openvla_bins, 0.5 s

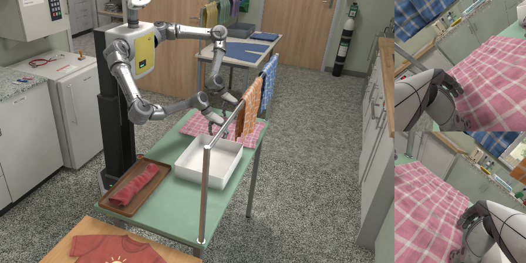R 114 19 1906, -2 86 51, 93 20 -31, 56, tips 13 15 134, 25 87 135, 7 87 135, -12 88 131. L 205 -98 2108, -2 86 50, -93 -20 31, 55, tips 13 -15 134, 25 -86 136, 7 -87 135, -12 -87 132. Base. Camera 1847, 4 -86 -51

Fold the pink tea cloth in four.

128 141 136 127 128 128 138 128 128 128 128 128 128 128 128 128 128 128 128 127 142 137 128 128 128 136 128 128 128 128 128 128 128 128 128 128 128 128 128 128 128
